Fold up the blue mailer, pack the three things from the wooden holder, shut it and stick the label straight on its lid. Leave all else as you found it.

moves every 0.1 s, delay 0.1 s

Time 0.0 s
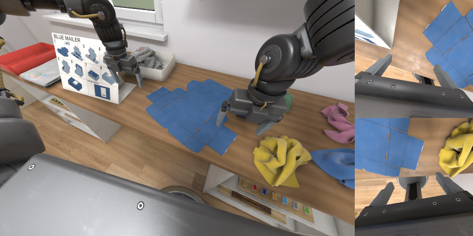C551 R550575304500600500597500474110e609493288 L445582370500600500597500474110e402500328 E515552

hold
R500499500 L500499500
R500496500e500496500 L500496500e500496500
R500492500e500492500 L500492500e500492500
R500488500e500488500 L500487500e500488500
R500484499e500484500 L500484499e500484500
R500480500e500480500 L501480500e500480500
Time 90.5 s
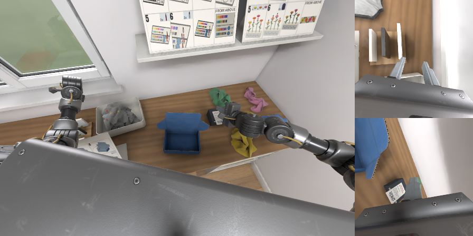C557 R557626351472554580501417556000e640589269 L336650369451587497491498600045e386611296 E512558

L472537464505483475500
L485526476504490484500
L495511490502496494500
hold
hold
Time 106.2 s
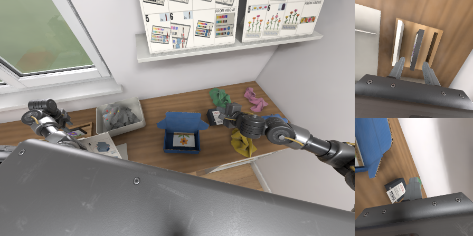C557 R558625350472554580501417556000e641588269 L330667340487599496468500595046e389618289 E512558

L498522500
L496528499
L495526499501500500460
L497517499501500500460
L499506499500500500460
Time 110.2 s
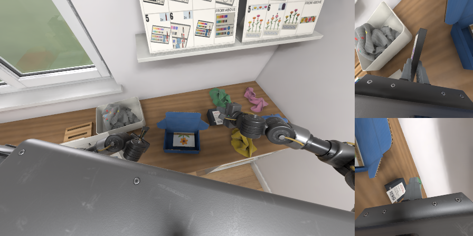C557 R558625350472554580501417556000e641588269 L449665322484579560574550454013e388622274 E512558

L558486495500533507500e535517508
L561485504503530506500e540515515
L561486510505526506500
L561492513505523507500
L562498514504522508500
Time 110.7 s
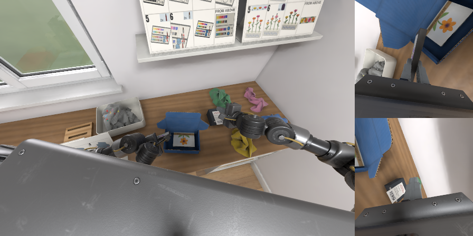C557 R558625350472553580502417556000e641588269 L477660320506577563533558426013e406630279 E512558

L563506514503521509500
L559510513502519509500e547492544
L538508509501513506500e529490533
L514503504e510495514
L500501499500501500500
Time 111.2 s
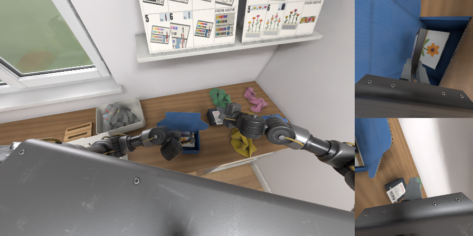C557 R557626350472554580502417556000e640588269 L506662327516576564498565424013e429630296 E512558

hold
hold
L504511506496500500500
L508523512492500500500
L507529515490500500500
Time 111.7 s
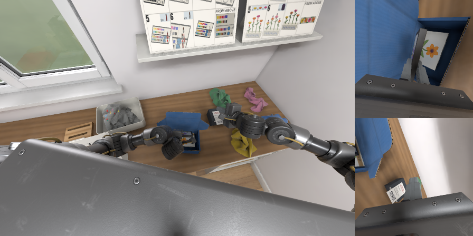C557 R558625350472553580501417556000e641588269 L507664327516577562497563423013e430629298 E512558

L504529513490500500500
L501525511
L500519508497500500540
L499510505499500500540
L500504500499500500540
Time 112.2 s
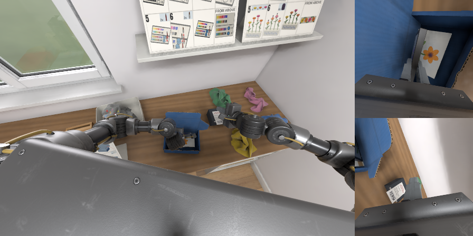C557 R558625350472554580501417556000e641588269 L509677334516584553497554416013e433615318 E512558

L500500499500500500540
L499500499500500500529
hold
hold
hold
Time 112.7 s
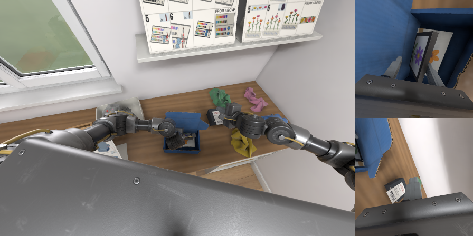C557 R558625350472553580501417556000e640588269 L508678334516584552497553415061e433614319 E512558

L500501499499500500500
L500508496495500500500
L500516492490500500500
L500520491488500500500
L500521492488500500500
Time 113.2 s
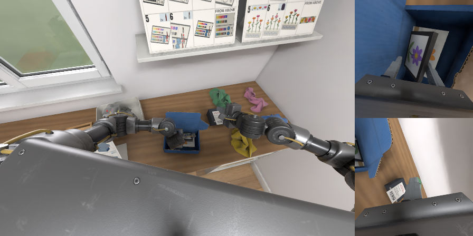C557 R558625350472554580502417556000e640588269 L509682332516588544497545411061e432615318 E512558

L500520494489500500500
L500517496491500500500
L500509496494500500500
L500502495
L500499495
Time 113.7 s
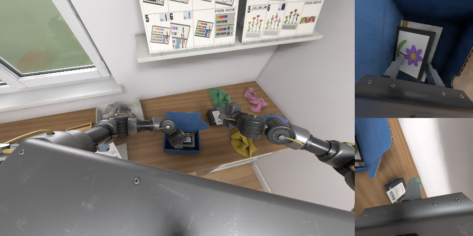C557 R558625350472554580502417556000e640588269 L508690329515594531497531405061e433616316 E512558

hold
hold
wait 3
L499500500
L499500499
hold
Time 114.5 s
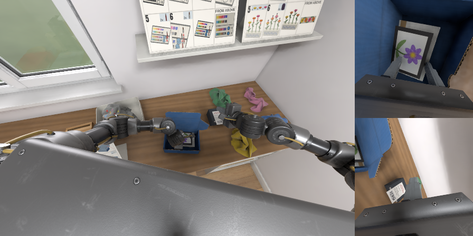C557 R558625350472554580502417556000e640588269 L508690328515594530497531405061e433617316 E512558

hold
hold
L491480497504504492500
L480462493507507484500e434477509
L461458491501505484500e423469508
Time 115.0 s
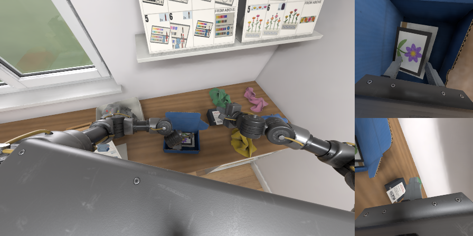C557 R557626350472553580502417556000e640588269 L506685327522592533496535406061e428616316 E512558

L448467491492502490484e431467504
L441476494486501496500
L438483496485501500500
L437489500486500502500
L435494504487500504500
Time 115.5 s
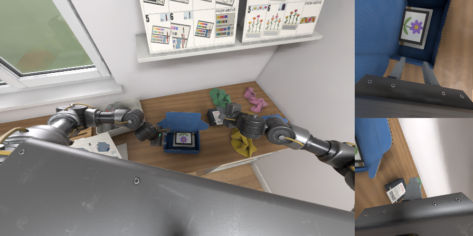C557 R558626350472554580502417556000e640588269 L480672324534592518497521402045e396600318 E512558

L435497510488499505500
L436498515489498506500
L436499518490498506500e471469492
L438499518491498505500
L439499516492497505500
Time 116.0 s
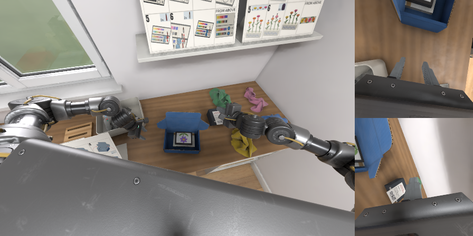C557 R558625350472554580501417556000e641588269 L448670330526597501498501400045e376583313 E512558

L439499513493497504500
L437499510494497504500
L435499506495496504500
L436498502496495503500
L436498499496495503500
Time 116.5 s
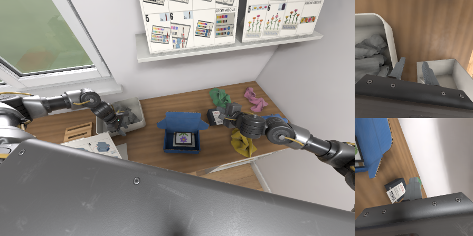C557 R558625350472554580501417556000e641588269 L416670335519598491505490401045e365573306 E512558

L435498497497495503500
L436499495497495504500
L436500494498494504500
L437501493499494504500
L437502492501494504500
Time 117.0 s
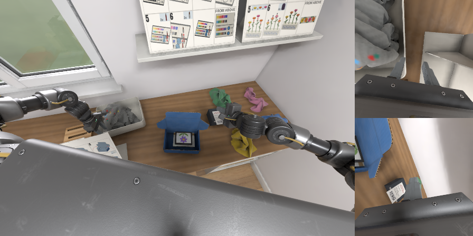C557 R558625350472554580501417556000e641588269 L383669333515598488515486402045e357565296 E512558

L438503491502495504500
L437505488502494505500
L438507487503494505500
L437509485504495506500
L436508484505495506500
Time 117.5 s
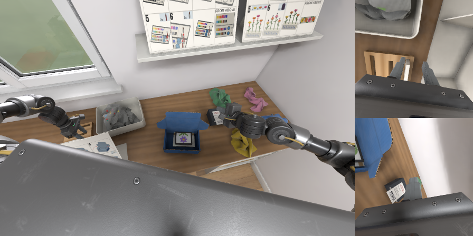C557 R558625350472554580501417556000e641588269 L351672328509599492525490404045e353561289 E512558

L438507482505495506500
L441505482505496506500
L463503488504498505500
L485501496
hold
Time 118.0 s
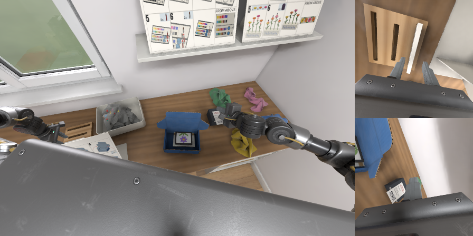C557 R558625350472553580501417556000e641588269 L326675321501600500532500405045e351560284 E512558

L501500500
hold
L501506500
L502518501
L503527503e509521513
